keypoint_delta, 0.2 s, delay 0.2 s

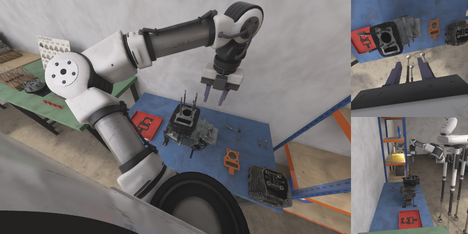R 138 288 323, -2 100 1, 93 2 -36, 42. Base. Head 21 50. Camera 793, 0 77 64, 100 0 0

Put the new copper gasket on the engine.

R515499491501501499501500499 B500500500 E501500
